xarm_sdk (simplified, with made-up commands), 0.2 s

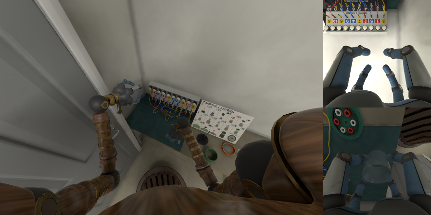R 432 -181 86, 8 11 -99, -15 98 10, 74, tips 0 -46 179, 46 0 179, 0 47 179, -47 0 178. L 648 66 489, 71 -52 -48, 15 77 -62, 60, tips 0 40 179, 40 0 178, 0 -40 178, -40 0 179. Base. Head -10 54. Camera 106 -14 1014, 57 -11 -81, -18 -98 0
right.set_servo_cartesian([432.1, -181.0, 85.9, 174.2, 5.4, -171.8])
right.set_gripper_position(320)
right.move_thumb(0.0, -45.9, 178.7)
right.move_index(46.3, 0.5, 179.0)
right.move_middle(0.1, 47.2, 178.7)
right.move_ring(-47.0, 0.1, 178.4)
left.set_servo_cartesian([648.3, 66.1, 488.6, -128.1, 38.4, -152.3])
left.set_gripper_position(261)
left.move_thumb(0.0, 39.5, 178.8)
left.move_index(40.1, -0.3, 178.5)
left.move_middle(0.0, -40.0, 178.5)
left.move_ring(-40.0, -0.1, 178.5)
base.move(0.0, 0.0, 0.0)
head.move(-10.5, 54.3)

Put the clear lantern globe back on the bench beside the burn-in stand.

right.set_servo_cartesian([464.1, -146.1, 86.3, 174.1, 5.6, -171.8])
right.set_gripper_position(255)
right.move_thumb(0.0, -35.1, 175.0)
right.move_index(30.3, -0.4, 174.0)
right.move_middle(0.0, 31.8, 174.0)
right.move_ring(-32.7, -0.2, 173.8)
left.set_servo_cartesian([648.2, 65.9, 488.6, -128.0, 38.4, -152.3])
left.move_thumb(0.0, 39.6, 178.7)
left.move_index(40.2, -0.3, 178.5)
left.move_middle(0.0, -40.2, 178.4)
left.move_ring(-40.1, -0.1, 178.5)
base.move(-0.1, 0.0, 0.0)
head.move(-10.4, 54.2)
